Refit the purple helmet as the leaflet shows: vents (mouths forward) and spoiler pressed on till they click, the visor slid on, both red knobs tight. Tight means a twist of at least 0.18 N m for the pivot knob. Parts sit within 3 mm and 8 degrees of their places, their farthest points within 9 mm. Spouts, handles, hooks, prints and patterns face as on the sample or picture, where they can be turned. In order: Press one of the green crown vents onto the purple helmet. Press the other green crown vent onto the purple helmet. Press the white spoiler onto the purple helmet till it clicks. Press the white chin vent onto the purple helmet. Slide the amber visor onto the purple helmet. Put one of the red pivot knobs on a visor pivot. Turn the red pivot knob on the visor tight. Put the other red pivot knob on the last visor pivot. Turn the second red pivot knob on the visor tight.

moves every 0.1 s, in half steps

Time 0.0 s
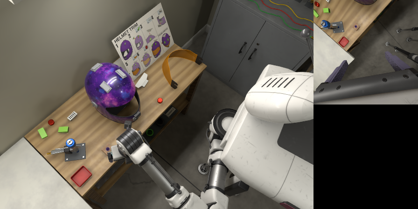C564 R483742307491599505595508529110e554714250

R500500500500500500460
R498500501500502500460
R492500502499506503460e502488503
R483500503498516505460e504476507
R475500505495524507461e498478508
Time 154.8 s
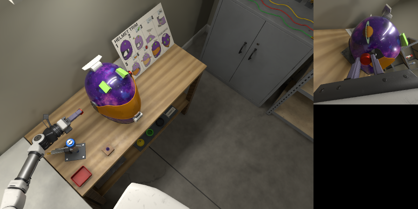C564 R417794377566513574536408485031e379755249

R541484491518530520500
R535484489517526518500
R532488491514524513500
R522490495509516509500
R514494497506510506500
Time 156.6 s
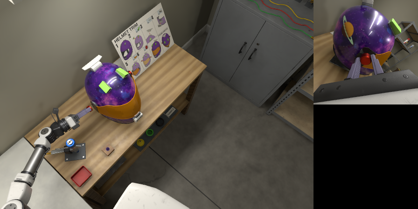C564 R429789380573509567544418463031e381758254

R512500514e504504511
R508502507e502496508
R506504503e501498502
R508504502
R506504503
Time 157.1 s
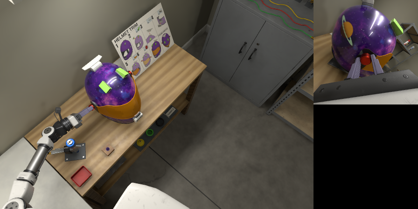C564 R431790382573508568543418463031e382759256

R507502505
R508502507
R507502508
R507502508504502507500
R507502508531504531500
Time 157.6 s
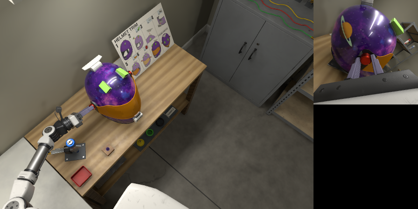C564 R431790383573508568546421460031e382759257

R506502506561506555500
R504502507577508569500
R503502505581510572500e513548495
R503502505582510573500
R503502505582510573500
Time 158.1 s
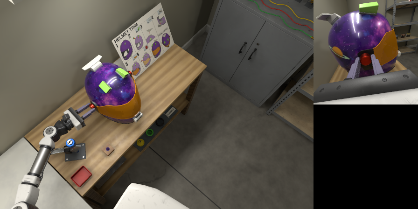C564 R432789383572509569569499428031e384769254

R502502503582512573500
R500502504580512574500e520542503
R500502504581512576500
R500502504575510573500
R499502503547508547500
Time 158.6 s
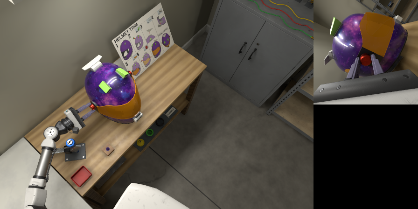C564 R432789383572508568537579452031e390781253

R499502503518504520500
hold
hold
R498502501499500503512
R496502497
hold
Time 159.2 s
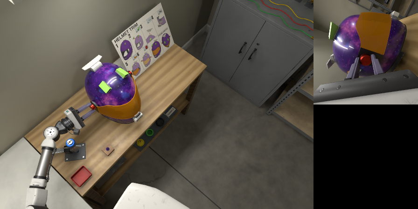C564 R432789383573508568534582455038e390783253

R496500497493500495500
R499498498467498470500e488476502
R500498500438494443500
R500500500421492427500
R500500500416492423500
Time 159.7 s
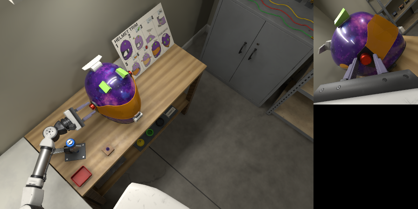C564 R432789382573508568558545432043e387777253

R500500500416492423500e482450508
R501500502417492425500
R502500499417492425500
R502500499417492425500
R500500500416492423500e489448513
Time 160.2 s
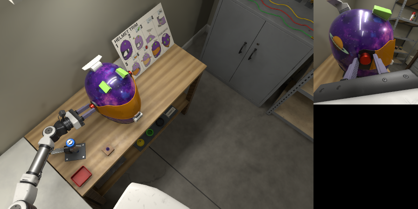C564 R432789382573508568561449440043e383765255

R501500502416490423500
R500500500417490425500
R502500499417492425500
R500500500417492425500
R501500502417492425500e500448521
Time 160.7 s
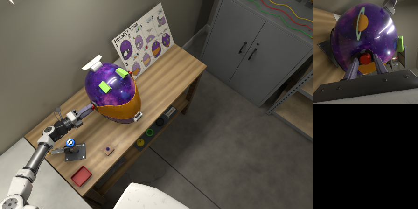C564 R432790382573508568507400504043e382753259

R503500501417492425500
R500498500417492425500
R500500500416492423500
R500500500416492423500e507454526
R502500499417492425500
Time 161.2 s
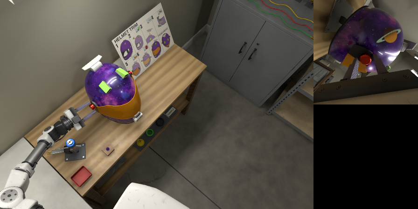C564 R432790382573508568446446564043e383741264

R503500501417492425500
R500500500417492425500e513460523
R500500500417492425500
R500500500415492426500e510476517
R503500501422492429500e503494505
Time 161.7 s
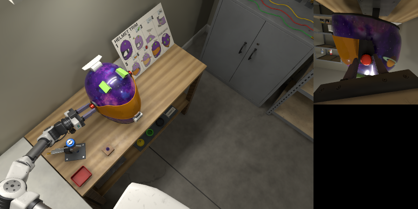C564 R432789382573508568436542564043e386732270

R498500501450494455500
R500500500480498481500
hold
R500500500500500500460
R500500500500500500460
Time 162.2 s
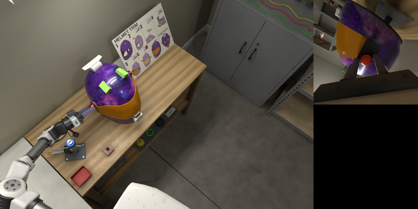C564 R432789383573508568446567550043e386732270

R500500500500500500460
hold
R502498499500502500468
hold
R502498499507502505500
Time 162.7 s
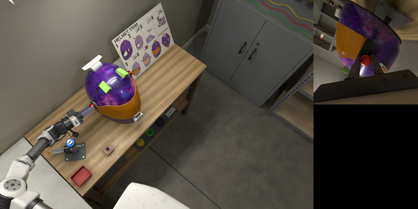C564 R431790383573509568445567550030e386731270

R502498499535504531500
R502498499564508558500
R502498499581512572500
R501498497585514574500e489542481
R501498497585514574500
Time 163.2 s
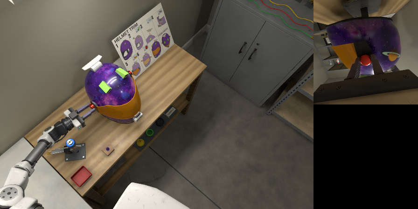C564 R431790383571509569431494572031e383738265

R501498497585514574500
R501498497586514576500e497540486
R501498497584514577500
R501498497582512578500
R501498497581512576500
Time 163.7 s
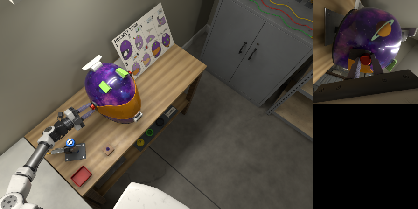C564 R432790383572508569473412539031e382750259

R501498497583512575500
R501498497583510575500e503546485
R499498498584510577500
R499500498584510577500
R500500500585510574500e509546488
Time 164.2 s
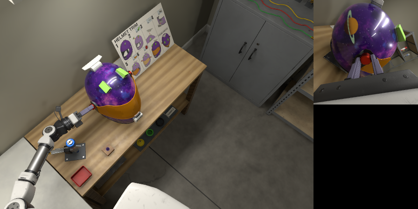C564 R432790383573509568540414469030e383761256

R500500500585510574500
R500498500585510574500
R499500498585510574500
R499500498585512574500
R499500498585514574500e521552497
